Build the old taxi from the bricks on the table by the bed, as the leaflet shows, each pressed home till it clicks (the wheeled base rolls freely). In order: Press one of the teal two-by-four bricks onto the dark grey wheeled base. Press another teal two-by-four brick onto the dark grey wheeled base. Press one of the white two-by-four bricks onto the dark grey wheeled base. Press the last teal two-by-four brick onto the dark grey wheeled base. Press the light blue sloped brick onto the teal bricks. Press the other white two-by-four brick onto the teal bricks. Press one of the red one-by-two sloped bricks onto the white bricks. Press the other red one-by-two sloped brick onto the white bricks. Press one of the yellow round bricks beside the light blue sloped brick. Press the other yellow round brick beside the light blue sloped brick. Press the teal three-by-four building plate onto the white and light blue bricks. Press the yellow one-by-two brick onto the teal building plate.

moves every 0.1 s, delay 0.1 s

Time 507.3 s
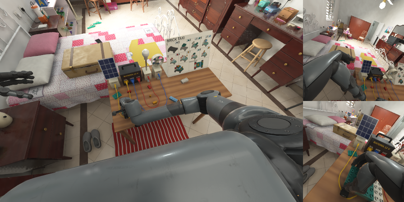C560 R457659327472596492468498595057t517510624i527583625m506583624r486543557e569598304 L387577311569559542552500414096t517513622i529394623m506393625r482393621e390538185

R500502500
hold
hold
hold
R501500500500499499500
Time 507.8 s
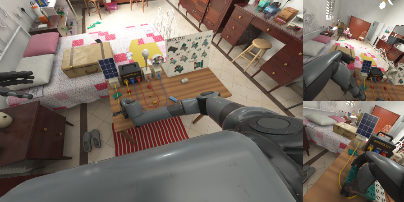C560 R457661327472596493468498595057t517510624i527583625m506583624r486543557e569598304 L387577311569559542552500414096t517513622i529394623m506393625r482393621e390538185

R501501500
R501502500
R500503500
R501502499
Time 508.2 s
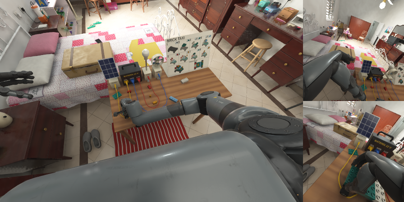C560 R458661327473596492467498595057t517510624i527583625m506583624r486543557e569598304 L387577311569559542552500414096t517513622i529394623m506393625r482393621e390538185

R502502498
R501504499499500499500
R501505500
R502509500
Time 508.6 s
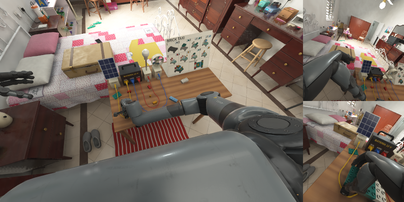C560 R458662327473596492467499594057t517510624i527584625m506583624r486543557e568598304 L387577311569559542552500414096t517513622i529394623m506393625r482393621e390538186

R503513500499501499500
R504516500
R504518500498501498500e497502499
R503517499
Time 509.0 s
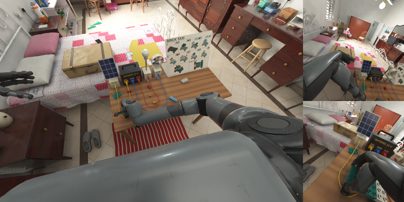C560 R458663328473596492468499595057t517510623i527583624m506583624r486543557e568599305 L387577312569559542552500414096t517513622i529394623m506393625r482393621e390538186

R504518499
hold
hold
R504518499
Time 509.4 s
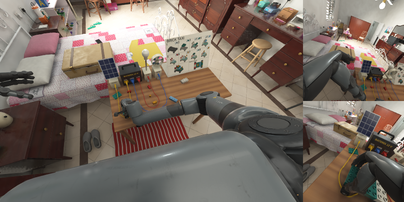C560 R458663328473596492468499595057t518510623i527583624m506583624r486543557e568598305 L387577312569559542552500414096t517513622i529394623m506393625r482393621e390538186

hold
hold
R502509500499500499500
R501501500500500500500t502535493i499482498m500482496
R499499499t500512499i500494500m500494499
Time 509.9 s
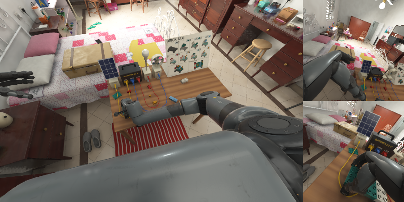C560 R458663328472596492467499594057t518510623i527583624m506583624r486543557e569598305 L387577311569559542552500414096t517513622i529394623m506393625r482393621e390538186

Rt500499500i500501500m500501500
Rt500499500
Rt500499500i500502500m500502500
Rt501499500i500502500m500502500
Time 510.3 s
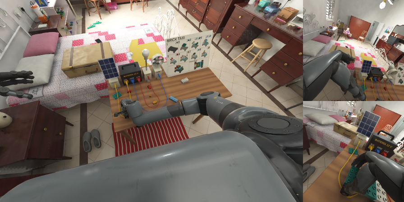C560 R458662327472596492467499595062t517506623i527585624m506585624r486543557e569598304 L387577311569559542552500414096t517513622i529394623m506393625r482393621e390538185

Rt501495499i501505500m500505500r500499501
Rt500492500i501508500m500509500r500499505
Rt499495500i500505500m500506500r500497506
Rt499499500i500501500m500502500r500498507
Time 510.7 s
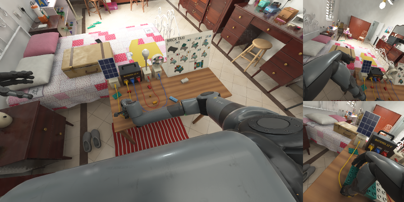C560 R458662327473596492467499595075t518500623i528592625m506592624r487542560e569598304 L387577311569559542552500414096t517513622i529394623m506393625r482393621e390538185

R501498501t499500500i500501500m500500501r500499505
R504486502499500502500i500501500
R509475505498500505500r500500502e519490506
R526478512495500514500e543488497
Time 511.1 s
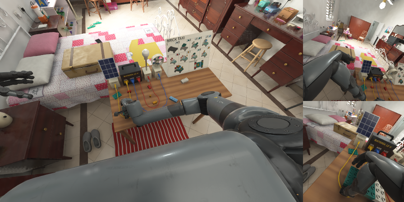C560 R459660327471595491467499595076t517500623i528593625m506593625r487540566e570598304 L387577311569559542552500414096t517513622i529394623m506393625r482393621e390538185

R544487519492500522500t500501500e564488482
R554494522491499525500e566487473
R555498522491496525500
R555500522491492521500
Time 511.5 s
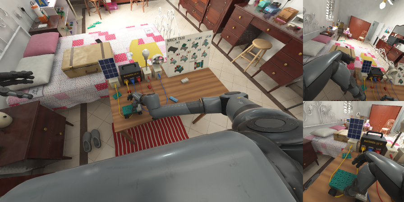C560 R476652335444580480466499594076t517500623i528593625m506593625r487540567e598591296 L387577311569559542552500414096t517513622i529394623m506393625r482393621e390538185

R554502523492489517500
R553502524494487513500
R553503523496485508500e507467517
R553502522499483502500e500469520
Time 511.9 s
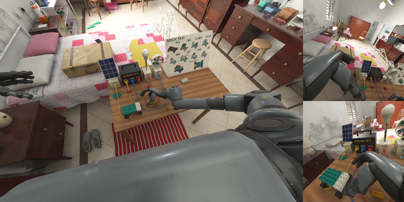C560 R500652345433563462450499587076t517501623i528593625m506593625r487540567e607578299 L387577311569559542552500414096t517513622i529394623m506393625r482393621e390538185

R553501520501483497500
R552500518505483492500
R551500517510483489500
R550499515515485486500
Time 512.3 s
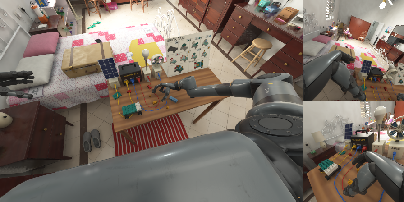C560 R523653353449570450430499571076t517501623i528593625m506593625r487540567e606567305 L387577311569559542552500415096t517513622i529394623m506393625r482393621e390538185

R550499514518487483500
R549498512521490482500
R544500511521493483500
R529510506515496488500
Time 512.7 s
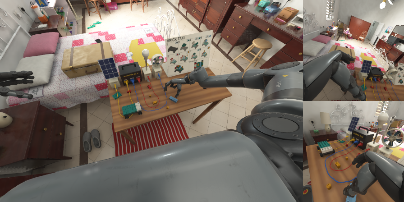C560 R543653359473589464419499559076t517501623i528593625m506593625r487540567e611559303 L387577311569559542552500414096t517513622i529394623m506393625r482393621e390538185

R513518503508498494500
R504515501
hold
hold
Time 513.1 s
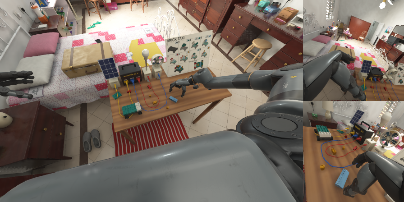C560 R551659362484596477417500556076t517501623i528593625m506593625r487540567e613559301 L387577311569559542552500414096t517513622i529394623m506393625r482393621e390538185

R500500499
hold
hold
hold
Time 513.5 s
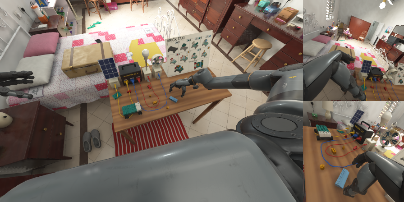C560 R551659362484596477417500556076t517501623i528593625m506593625r487540567e612559301 L387577311569559542552500414096t517513622i529394623m506393625r482393621e390538186

R496506494
R492513487500499500500
R492518486
R493519490t500502500i500497500m500498499
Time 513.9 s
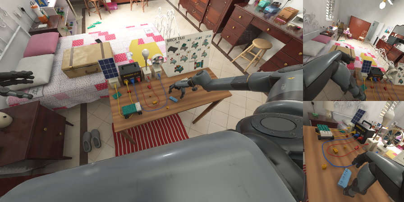C560 R549663358485596477417500555076t517501623i528593625m506593625r487540567e612562300 L387577311569559542552500414096t517513622i529394623m506393625r482393621e390538185

R496519495t500507501
R499516499t500502500i500498500
R500509500
hold
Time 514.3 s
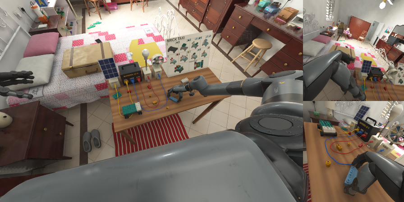C560 R548670356485596477417500555070t517504624i528590625m506591624r487540567e611566300 L387577311569559542552500414096t517513622i529394623m506393625r482393621e390538185

Rt500499500
Rt500504500i500496500m500497500
R500501500t500510500i499491500m500491500
Rt500513500i499487500m500488500
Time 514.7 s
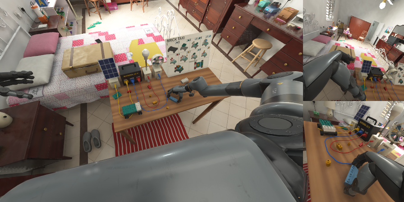C560 R548670356485596477417500555067t517505623i527588625m506589624r487540567e611567301 L387577311569559542552500414096t517513622i529394623m506393625r482393621e390538185

Rt500512500i499488500m500488500
Rt501509500i500497500m500498500
Rt502527496i499490499m500492498r500500498
Rt504543490i499482497m500484496r500500497
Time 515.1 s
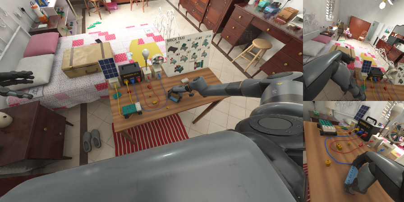C560 R548670356484596477417500555059t516507623i527583625m506583625r487540567e611567301 L387577311569559542552500414096t517513622i529394623m506393625r482393621e390538185

Rt505546488i498478497m500480496r500500497
Rt505546487i498475496m500477495r500500497
Rr500500497
Rr500500497
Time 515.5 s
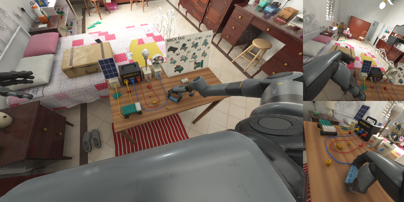C560 R548670356484596477417500555057t516511623i527584625m506584624r487540563e611567301 L387577311569559542552500414096t517513622i529394623m506393625r482393621e390538185

Rr500500497
R500500500500499500500
Rr500501497
hold
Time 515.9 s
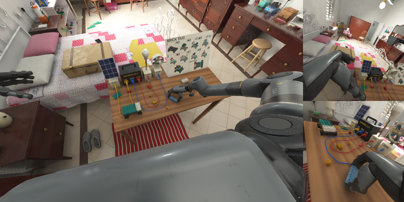C560 R548670356485596477416500555057t516511623i527584625m506584624r487540559e611566301 L387577311569559542552500414096t517513622i529394623m506393625r482393621e390538185

R500498500
R500487500t506546487r500501499
R500472500
R500459500
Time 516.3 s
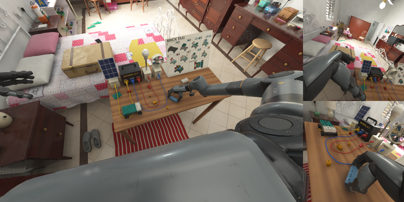C560 R548667356485596477416500555057t516511624i527584625m506584624r487542557e612562300 L387577311569559542552500414096t517513622i529394623m506393625r482393621e390538185

R499452500
R499449500
R500449501
R500451501
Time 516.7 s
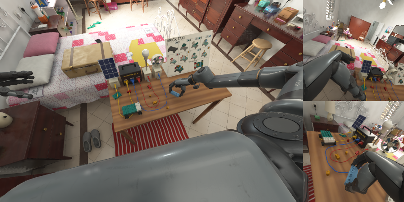C560 R548646356485596477416500555057t516511624i527584625m506584624r487542557e617547297 L387577311569559542552500414096t517513622i529394623m506393625r482393621e390538185

R500455501
R500463500
R500472500
R500486500
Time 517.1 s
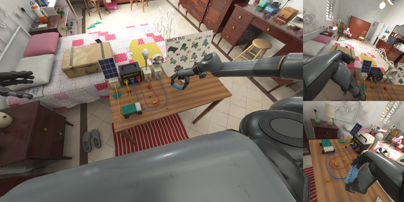C560 R548628356485596477416500554057t516511624i527584625m506584624r487542557e619538293 L387577311569559542552500414096t517513622i529394623m506393625r482393621e390538185

R499496501
hold
R500500500
R500500499500501500500 B500500501
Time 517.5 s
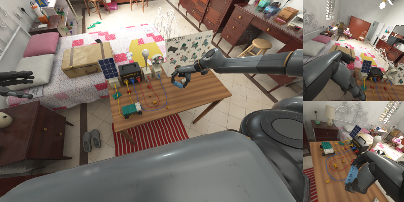C560 R548625356485596477416500554057t516511624i527584625m506584624r487542557e619537293 L387577311569559542552500414096t517513622i529394623m506393625r482393621e390538185

B500500510
B500500528
R499500501 L499500499500499500500 B500500547
R498500501500499500500 B500500560
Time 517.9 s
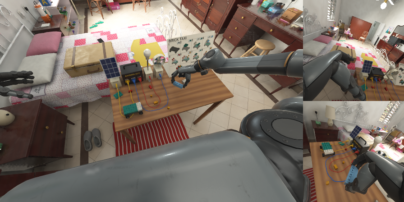C560 R548626356485596477417500555057t516511624i527584625m506584624r487542557e619537293 L387577311569559542552500414096t517513622i529394623m506393625r482393621e389538185

R497499500t507546486r500501499 B500500562
L499500499 B500500557
B500500545
B500500528
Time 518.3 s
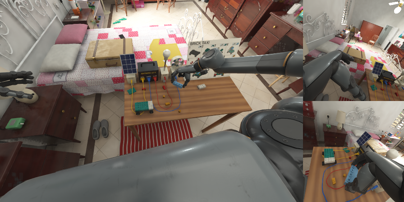C560 R548625356485596477416500554057t517511624i527584625m506584624r486543556e620537293 L387577311569559543553500415096t517513622i529394623m506393625r482393621e391538185

R503501500
R503501500 L502500502
R502500500
hold
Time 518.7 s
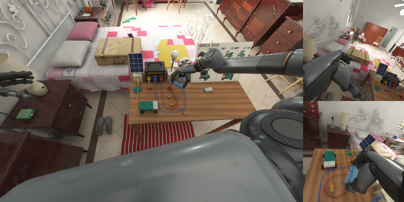C560 R548626356485596477416500554057t517511624i527584625m506584624r486543556e619537293 L387577311569559543553500415096t517513622i529394623m506393625r482393621e390538185

hold
hold
R500501500 L500501500
R500506500e500506500 L500506500e500506500
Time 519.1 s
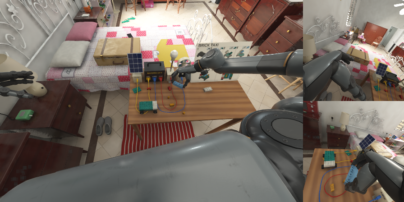C560 R548625356485596477416500554057t517511624i527584625m506584624r486543556e619537293 L387577311569559543553500415096t517513622i529394623m506393625r482393621e390538185

R500514500e500514500 L501514500e500515500
R500521500e500520500 L500521500e500520500
R500525500e500523501 L500525500e500522501
R500524500e500523501 L500524500e500522500
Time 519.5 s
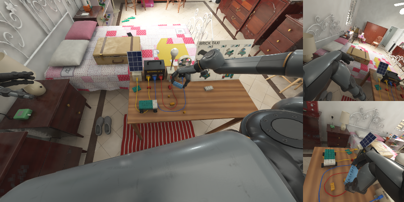C560 R548626356485596477416500554057t517511624i527584625m506584624r486543556e619539293 L387578311569559543553500415096t517513622i529394623m506393625r482393621e390539185

R500521500e500521501 L500520500e500521500
R500518500e500518500 L500518500e500518500
R501515500e500516499 L500515500e500517500
R501508500e501512498 L500508500e501513499
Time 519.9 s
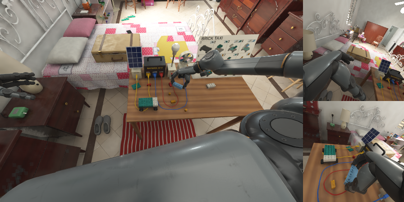C560 R548627356485596477416500554057t517511624i527584625m506584624r486543556e619538293 L387579311569559543553500415096t517513622i529394623m506393625r482393621e390539185

hold
hold
hold
Rt504546486
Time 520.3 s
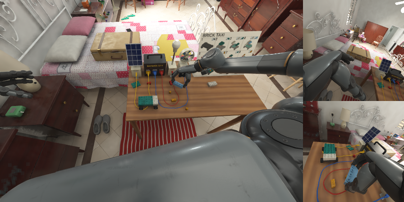C560 R548625356485596477416500554057t517511624i527584625m506584624r486543556e619537293 L387576311569559543553500415096t517513622i529394623m506393625r482393621e390538185

hold
R490501497498493501500
R477503493496484502500
R464506487496477502500
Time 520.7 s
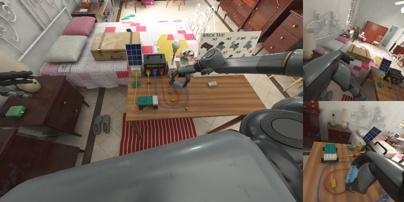C560 R545626355486595474412500548057t516511623i527584625m506584624r486543556e617539297 L387576312569559543553500415096t517513622i529394623m506393625r482393621e390538185

R455508481495471502500
R455508478496468501500
R460507479499468500500
R467506482501468500500
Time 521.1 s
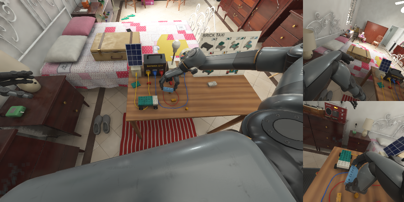C560 R528629346498593465400500506057t516511623i527584625m506584624r486543556e605546310 L387577311569559543553500415096t517513622i529394623m506393625r482393621e390538185

R471503486502468500500
R475502489502468500500 L501500500
R477501491502468501500e462502521
R478500493502468501500e459502520
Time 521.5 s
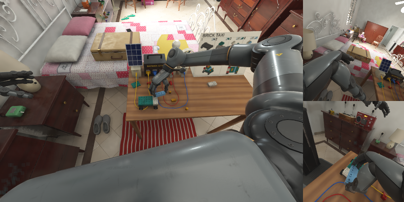C560 R516631340514594470409501458057t516511623i527584625m506584624r486543556e589549320 L387577311569559543553500415096t517513622i529394623m506393625r482393621e390538185

R478499495502468501500
R479499495502468501500 L499500499
R480498496501468501500
R481498496501468500500
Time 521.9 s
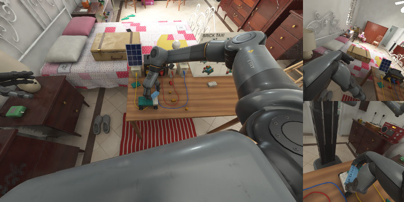C560 R508631338523595481435501424057t516511623i527584625m506584624r486543556e576551325 L387577311569559543553500415096t517513622i529394623m506393625r482393621e390538185

R481498497501468501500
R482498497501468501500t507545487m500477494
R483500497501469501500
R487507498501476501500
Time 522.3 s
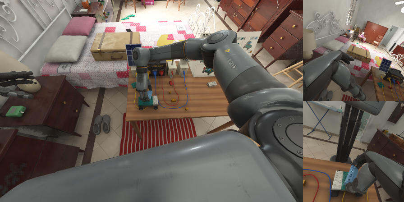C560 R499630337528596497484501401057t517511624i527584625m506584624r486543556e554552327 L387577311569559543553500415096t517513622i529394623m506393625r482393621e390538185

R492515499501485500500
R496514499501493500500
L502500501
R501501500
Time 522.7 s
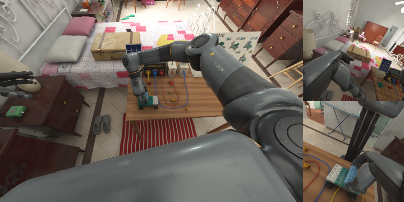C560 R496634337528596503504502400057t518511624i527584625m506584624r486543556e548554326 L387577311569559543553500415096t517513622i529394623m506393625r482393621e390538185

hold
Rt504546486
hold
hold
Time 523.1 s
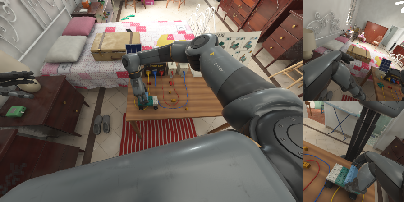C560 R496635337528596504504503400057t517511624i527584625m506584624r486543556e548554326 L387577312569559543553500415096t517513622i529394623m506393625r482393621e390538185

R499502498499498501500
R498504496499496501500 L500499499
R499507497499496500500
R500510499
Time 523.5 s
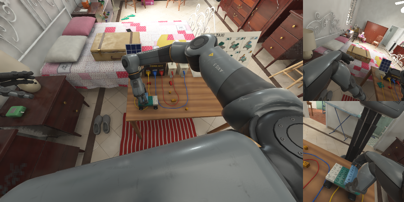C560 R495636336527596504507502400057t517511624i527584625m506584624r486543556e547555326 L387577311569559543553500415096t517513622i529394623m506393625r482393621e390538185

R500508499
hold
L500500500
hold
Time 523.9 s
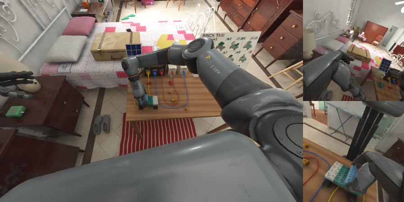C560 R495639335527596503508501400057t517511624i527584625m506584624r486543556e546556325 L387577311569559543553500415096t517513622i529394623m506393625r482393621e390538185

hold
R500501500
R501502500500501500500
R501503499
R500503500
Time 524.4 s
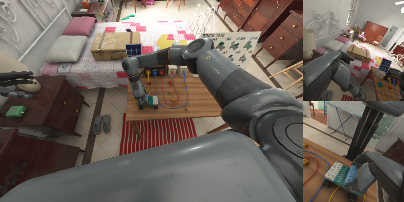C560 R495639335527596503507501400057t517511624i527584625m506584624r486543556e546557325 L387577311569559543553500415096t517513622i529394623m506393625r482393621e390538185

R500502501
R500503502
R501504502
R502506501
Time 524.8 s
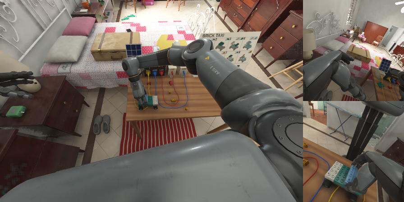C560 R495640336527596503507501400057t517511624i527584625m506584624r486543556e546557326 L387577311569559543553500415096t517513622i529394623m506393625r482393621e390538186

R502509500
R502512500
R503515500
R504517501499500500500
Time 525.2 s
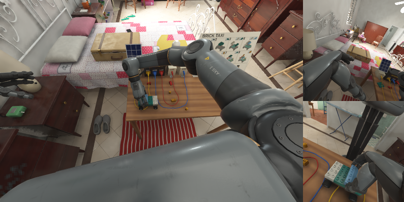C560 R495640336527596503507501400057t517510623i527583624m506583624r486543556e546558326 L387577312569559543553500415096t517513622i529394623m506393625r482393621e390538186

R504518501
hold
R504518501
hold
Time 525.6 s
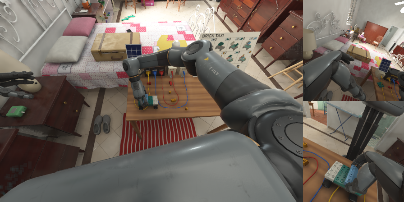C560 R495640336527596502507500400057t517510623i527583624m506583623r486543556e545558326 L387577312569559543553501415096t517513622i529394623m506393625r482393621e390538186

R503518501500500499500
hold
hold
hold
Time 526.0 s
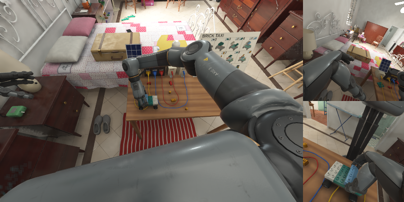C560 R495640336527596502508500400057t517510623i527583624m506583623r486543556e545558326 L387577312569559543553501415096t517513622i529394623m506393625r482393621e390538186

R502508501500500500500
R500501500t502536492i499482498m500484497
R500500500t501513499i500494500m500494499
Rt500499500i500501500m500500499
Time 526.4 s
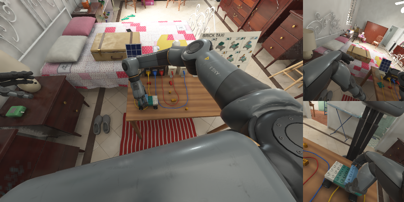C560 R495640335527596502508500400058t517509623i527584625m506584624r486543556e546557325 L387577311569559543553500415096t517513622i529394623m506393625r482393621e390538185

Rt500499500m500501500
Rt500499500i500501500m500501500
Rt500499500i500502500m500502500
Rt501495499i501506500m500505500r500499502
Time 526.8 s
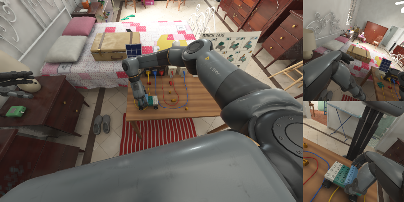C560 R495640335527596502508500400063t517506623i527585625m506585623r486543556e546557325 L387577311569559543553500415096t517513622i529394623m506393625r482393621e390538185

Rt500493500i501507500m500507501r500499505
Rt500497500i500504500m500505501r500499505
Rt500501501i500499500m500501501r500499505
R500499500500499501500i500498500m500498500r500499505
